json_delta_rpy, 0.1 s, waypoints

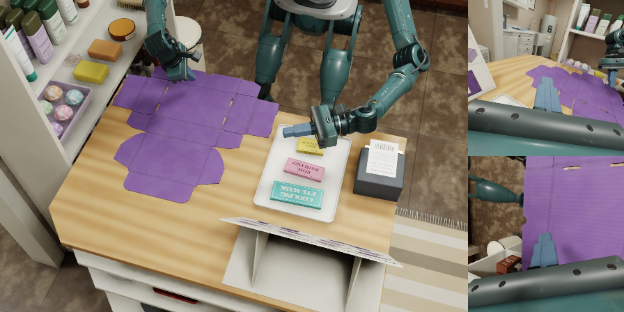R 484 -242 886, -37 22 -90, 89 37 -27, 0. L 661 120 967, 48 -88 -5, -88 -48 -1, 0. Base. Camera 1477 326 2051, -53 -24 -82, -35 94 -4

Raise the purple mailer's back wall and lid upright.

{"right": {"position": {"x": -0.1, "y": 0.2, "z": -0.6}, "rotation": {"roll": 0.0, "pitch": -0.4, "yaw": -0.2}}, "left": {"position": {"x": 0.9, "y": 0.8, "z": 0.3}, "rotation": {"roll": 0.1, "pitch": 0.4, "yaw": 0.4}}, "base": {"forward": 21.0, "left": 40.1, "turn_left": -9.9}}
